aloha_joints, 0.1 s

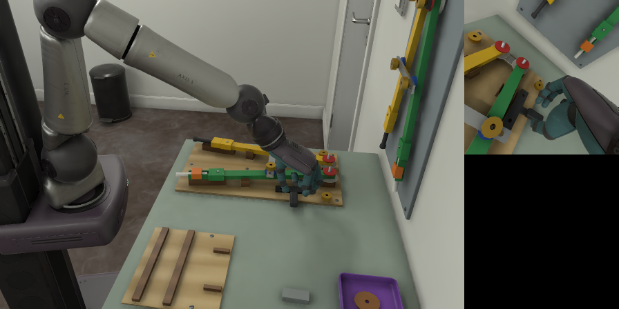R joints 41 18 33 107 -29 22 25, 554 -98 45, 0 0 -100, 97 -23 0, 28, tips 15 26 125, 24 68 125, 7 69 125, -10 40 66, -22 39 60. Torso joints 492. Base. Camera 335 -785 593, 9 83 -54, 99 -12 -1
[0.712, 0.320, 0.577, 1.873, -0.504, 0.386, 0.431, 0.29, 0.015, 0.026, 0.125, 0.024, 0.068, 0.125, 0.007, 0.069, 0.125, -0.010, 0.040, 0.066, -0.022, 0.039, 0.060, 0.492, 0.000, 0.000, 0.000]

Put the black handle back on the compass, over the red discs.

[0.588, 0.331, 0.471, 1.882, -0.638, 0.379, 0.547, 0.20, 0.015, 0.032, 0.125, 0.024, 0.064, 0.125, 0.007, 0.065, 0.125, -0.010, 0.040, 0.066, -0.021, 0.039, 0.060, 0.492, 0.000, 0.000, 0.000]
